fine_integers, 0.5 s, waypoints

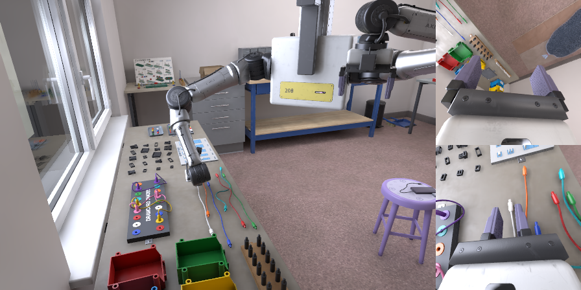R 331 -399 55, -67 -59 -45, -66 75 0, 26. L 430 222 483, 0 0 -100, 0 100 0, 94. Base. Camera 1225 250 634, -80 -47 -37, -49 87 -4
33144,-39877,5455,7312,-19381,4518,2583,43024,22155,48270,-8,31409,-1,9400,0,0,0

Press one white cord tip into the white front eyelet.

30259,-42487,2220,7292,-19365,4513,0,42946,22059,48224,-10,31414,-12,9400,-15,-15,1
